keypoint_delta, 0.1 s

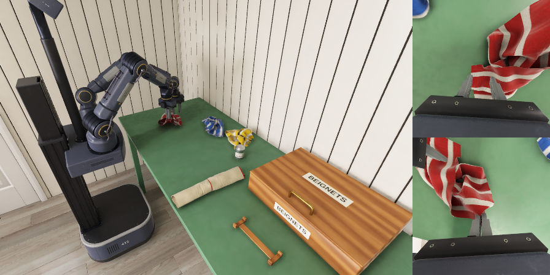R -250 682 1301, 0 100 0, 84 0 -55, 2. L -221 735 1474, 0 100 0, -84 0 -54, 39. Base. Camera 794, 0 55 84, 100 1 0

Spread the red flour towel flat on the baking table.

R500500500504500498496500503 L505514495502500490498500510 B500500500
